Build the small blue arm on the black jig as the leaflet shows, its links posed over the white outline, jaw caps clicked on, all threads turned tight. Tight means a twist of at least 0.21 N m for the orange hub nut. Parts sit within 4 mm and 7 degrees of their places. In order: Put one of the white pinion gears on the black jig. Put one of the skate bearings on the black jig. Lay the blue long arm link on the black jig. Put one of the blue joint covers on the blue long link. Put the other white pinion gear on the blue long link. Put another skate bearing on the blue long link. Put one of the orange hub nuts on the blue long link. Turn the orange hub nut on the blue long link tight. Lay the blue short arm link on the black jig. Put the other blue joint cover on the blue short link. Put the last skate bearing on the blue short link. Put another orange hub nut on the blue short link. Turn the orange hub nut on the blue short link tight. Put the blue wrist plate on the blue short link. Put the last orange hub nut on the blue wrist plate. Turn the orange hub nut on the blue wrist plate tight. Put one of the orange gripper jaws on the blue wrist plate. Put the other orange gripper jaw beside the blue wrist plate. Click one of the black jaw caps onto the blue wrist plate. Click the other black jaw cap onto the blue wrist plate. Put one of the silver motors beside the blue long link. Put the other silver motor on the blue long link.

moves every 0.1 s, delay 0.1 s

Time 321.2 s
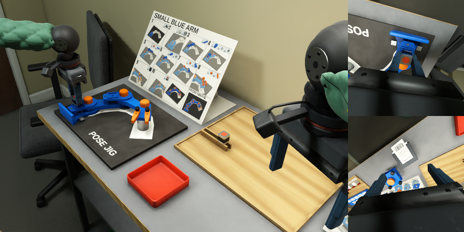C535 R551593332500600500458500591110e574568212 L420648480500600500434500575027e295580471

L499503499
L500503499
L500503499
hold
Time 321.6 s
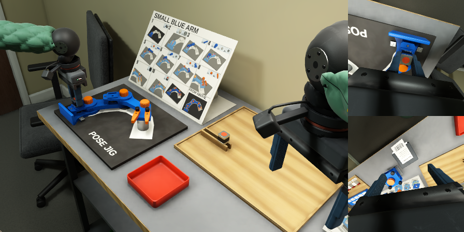C535 R551593332500600500458500591110e574568212 L420650480500600500434500575027e295581471

L500500498
hold
L500498499
hold
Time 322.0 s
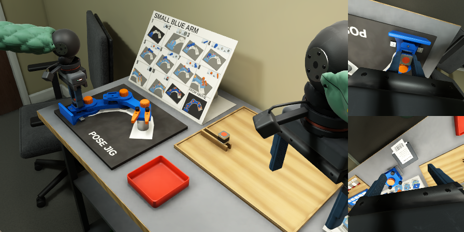C535 R551593332500600500458500591110e574568212 L420651480500600500434500575027e295581471

hold
hold
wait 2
L499498499500500500510
L499499499500500500508
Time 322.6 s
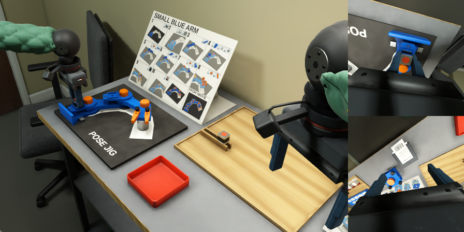C535 R551593332500600500458500591110e574568212 L420651480500600500434500575027e295581471

hold
hold
hold
L500496498
L500493498e504501503
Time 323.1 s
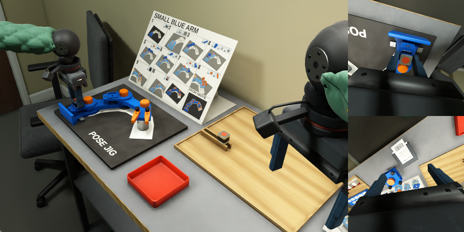C535 R551593332500600500458500591110e574568212 L420651480500600500434500575035e295581471

L500484499
L501474499500499500507
L509470496500496500500
L520473492500492500500
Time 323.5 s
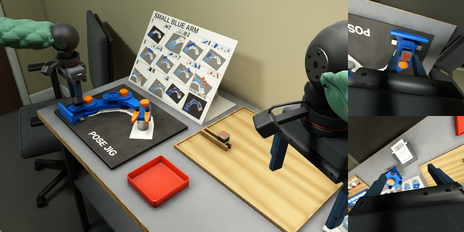C535 R551593332500600500458500591110e574568212 L421645480500600500434500575035e295581471

L534482487500487500500
L546491484500483500500
L554496481500480500500e562471527
L559497479500478500500e569470526
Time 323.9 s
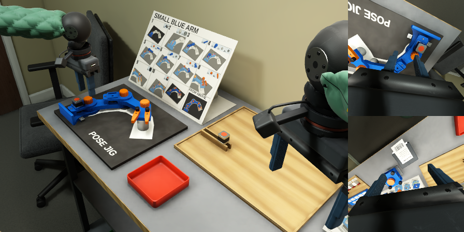C535 R551593332500600500458500591110e574568212 L435637476500600500421500561042e309573478

L558498479500478500500e571472521
L558499479500477499500
L558498479500477499500
L559498479500477499500e572484510
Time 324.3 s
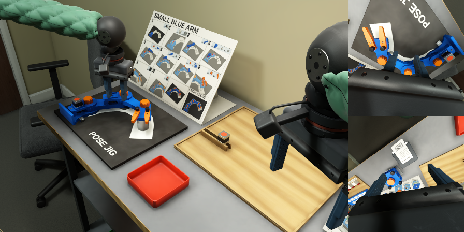C535 R551593332500600500458500591110e574568212 L461637467499600500405499531042e338561487

L558498480500478499500e571483505
L558499480500478499500e571486501
L557499480500478499500e570490498
L557498480500477499500e569493495
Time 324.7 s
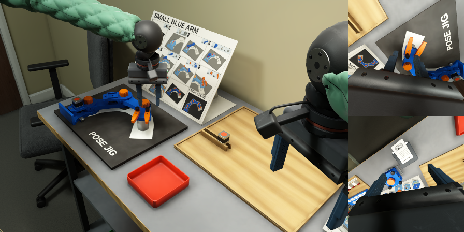C535 R551593332500600500458500591110e574568212 L484637459499600500400499501042e368553490

L559498480500477499500e569495492
L559499481500477499500e569497488
L558499481501478499500e567498485
L556498481501478499500e563499483
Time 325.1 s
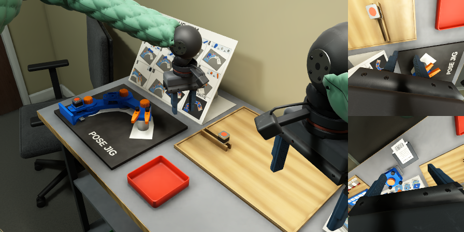C535 R552593332500600500458500591110e574568211 L513637449499600500407499463042e396550486

L548499484500481499500e555502483
L540500487500484499500e545504485
L529506491500488499500e536508488
L517514495500493499500
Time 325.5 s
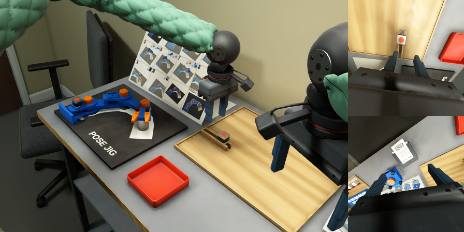C535 R552593332500600500458500591110e574568212 L536637441499600500422499437042e419548479

L509518498500496499500
L503517499
L499512500
L498506500
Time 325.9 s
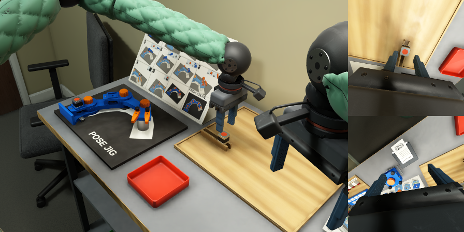C535 R551593332500600500458500591110e574568212 L541644439500600500427500432042e425552477

L499501500
hold
hold
hold
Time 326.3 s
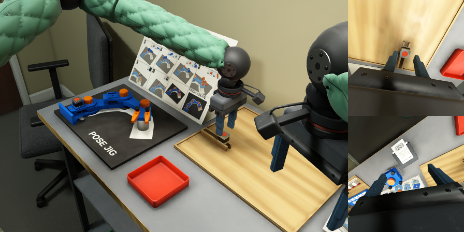C535 R551593332500600500458500591110e574568212 L541647439500600500427500432042e426553477

hold
L498499501
L497499501
L497499501
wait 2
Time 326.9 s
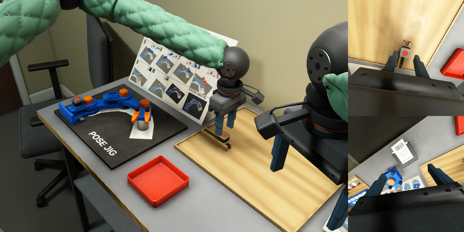C535 R551593332500600500458500591110e574568212 L541647440500600500427500432042e425554478

hold
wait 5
L499502501500501500500
L499506501500502500500
L499510501500502500500
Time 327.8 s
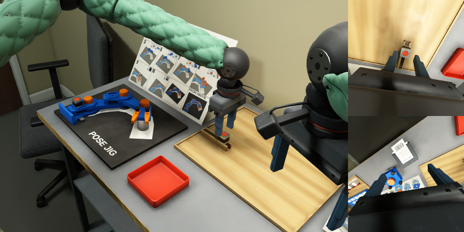C535 R551593332500600500458500591110e574568212 L541648440500600500426500433042e425554478

L500512501e510509498
L499512501500501500500
L498510500
L498508500
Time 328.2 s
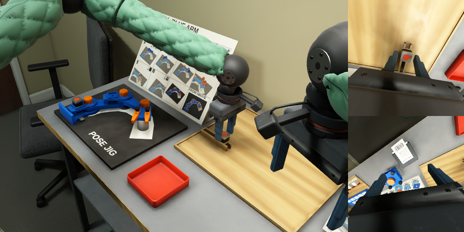C535 R551593332500600500458500591110e574568212 L541653440500600500425500434042e427556478

L499504500
hold
hold
L498499500500500500460
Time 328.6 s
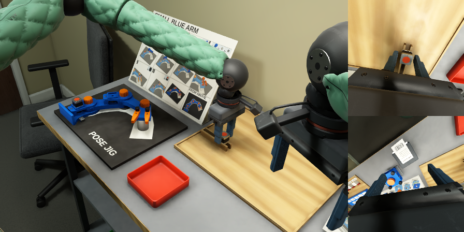C535 R551593332500600500458500591110e574568212 L541655440500600500425500434042e427558478

L498499500500500500460
L499499500500500500460
L499498500500500500464
hold
hold
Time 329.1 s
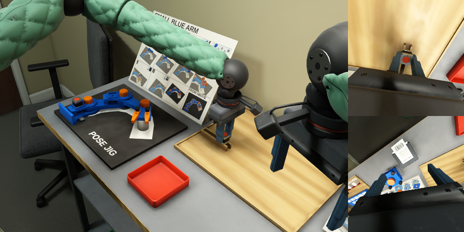C535 R551593332500600500458500591110e574568212 L541656440499600500425499434027e427558478

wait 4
L498495500
L498490500
L497478501500501499500
L494466502500503500500e495488499
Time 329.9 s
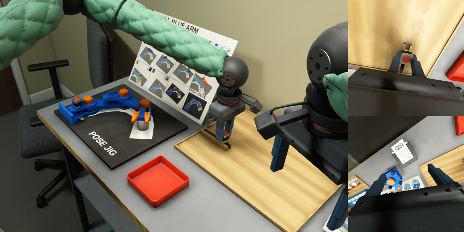C535 R551593332500600500458500591110e574568212 L541653440500600500424500435027e427557478

L484458508500509500500e486484502
L473458514500517500500e474487507
L459466522500525500500e460494513
L448475527500532500500e450501516
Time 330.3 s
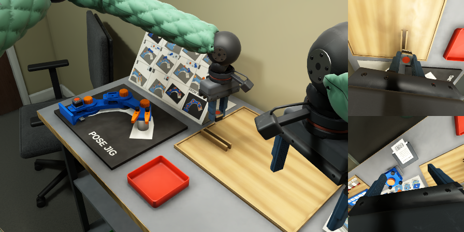C535 R551593331500600500458500591110e574568212 L533636445500600500413500450027e417549480

L444486530500535501500e446508517
L442494532500537501500e446512515
L442499531500537501500e444515513
L442499530500537501500e443516510
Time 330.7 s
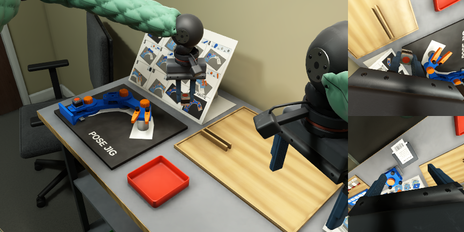C535 R551593332500600500458500591110e574568212 L509631458500600500400500501027e391551487

L441499531500538501500e442516507
L442499531500537500500e443515503
L443499531500536500500e444516500
L441500532500537501500e444517497
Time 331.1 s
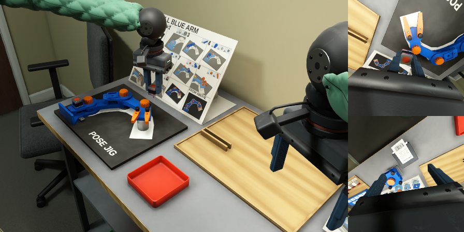C535 R551593332500600500458500591110e574568211 L484631472501600500416501555027e363556490

L443499530500536501500e447519495
L446499529500535501500e450519493
L452499526500531500500e457515491
L461502520500525500500e469512492
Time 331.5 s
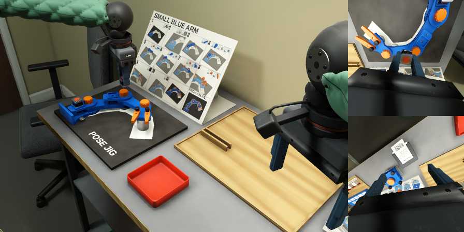C535 R551593332500600500458500591110e574568211 L459631485500600500457500590027e336565487

L473506514501518501500e481509495
L483512509501511501500
L492516504500506500500
L496516501
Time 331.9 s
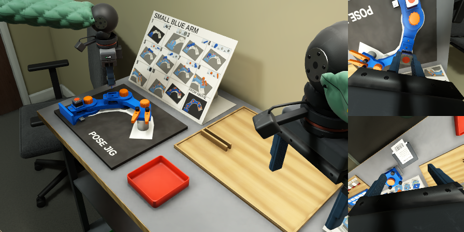C535 R551593332500600500458500591110e574568212 L449636491500600500479500598027e323569484

L499511500
L499505499
hold
hold
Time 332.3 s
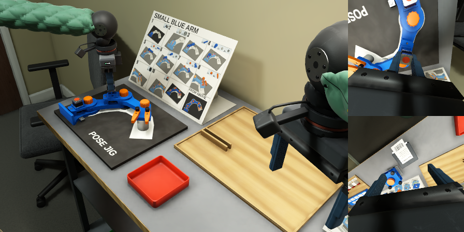C535 R551593332500600500458500591110e574568212 L448641492500600500480500598027e322571484

L500498499
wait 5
L500498498
L501498498
hold
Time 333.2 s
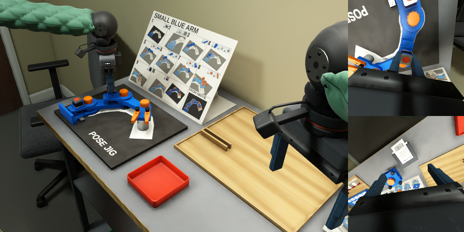C535 R551593332500600500458500591110e574568212 L449641491500600500480500598027e323571484

hold
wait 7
L499500498
L500502498501501500500
L500503499
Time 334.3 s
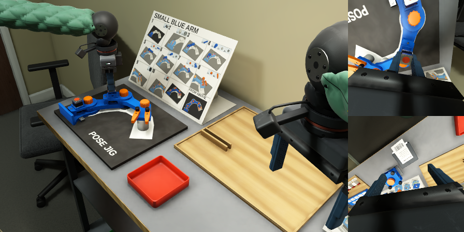C535 R551593332500600500458500591110e574568212 L449641491500600500480500598027e323572484

L500503499
L499504499
L499504499
L499503499
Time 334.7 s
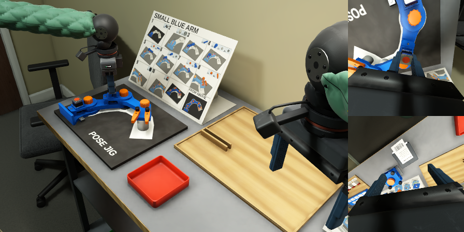C535 R551593332500600500458500591110e574568212 L449643491500600501481499598027e323572485

L499503499
L499503499
L500504499
L500503499
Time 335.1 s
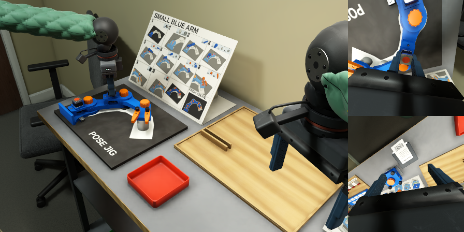C535 R551593332500600500458500591110e574568212 L449645491500600500481500598027e323573485

L499497499
hold
hold
hold
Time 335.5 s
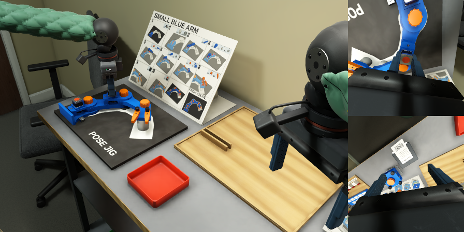C535 R551593332500600500458500591110e574568212 L449646491500600501481500598027e323573485

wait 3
L500499499
hold
L500499500
L500499500
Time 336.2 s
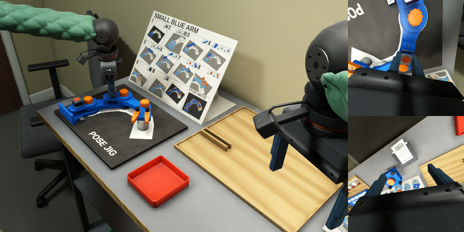C535 R551593332500600500458500591110e574568212 L449646491500600501481499598027e323573485

hold
L500499499
L499500499
L499501499
L499501499
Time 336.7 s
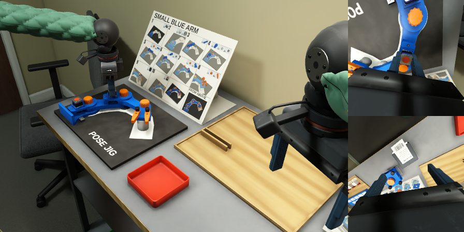C535 R551593332500600500458500591110e574568212 L449646491500600501481499598027e324573485

hold
hold
L500500499500500500510
L500500499500500500508
hold
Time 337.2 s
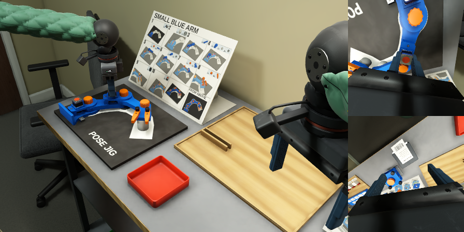C535 R551593332500600500458500591110e574568212 L449647491500600500481500598031e324573485

L499498499
L499497499
L499495499
L499490499
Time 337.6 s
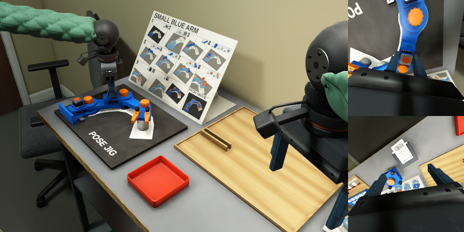C535 R551593332500600500458500591110e574568212 L449647491500600500481500598035e324573485

L500481499
L500472496500500500540
L500464490500500500540
L499461481500500501540e504487500
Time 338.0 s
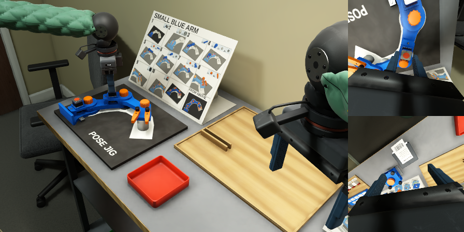C535 R551593332500600500458500591110e574568212 L449640491500600500481500598035e323572484

L500459471500500500524e506485500
L500460465e507487500
L500462464e508485500
L500466469
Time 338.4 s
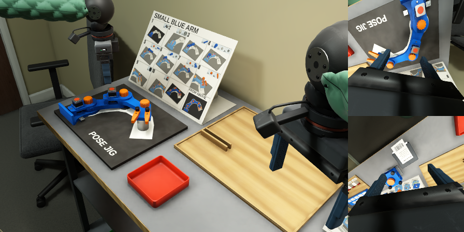C535 R551593332500600500458500591110e574568212 L449623479500600501481499598080e322567484

L500475478
L499486487
L499495494
L499500498
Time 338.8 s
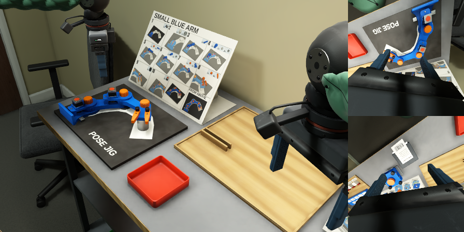C535 R551593332500600500458500591110e574568212 L449612469500600501481499598080e323563483

L499501499
hold
hold
hold
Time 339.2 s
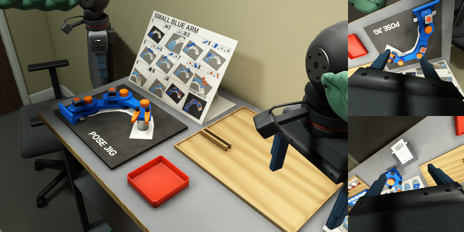C535 R551593332500600500458500591110e574568212 L449612469500600500481500598080e324563483

hold
hold
hold
hold
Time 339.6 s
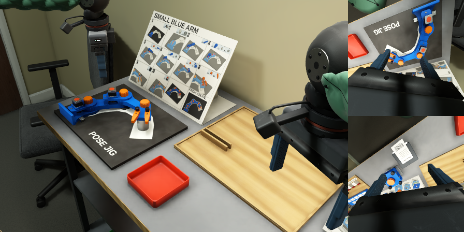C535 R551593332500600500458500591110e574568212 L449612469500600500481500598080e324563483

hold
hold
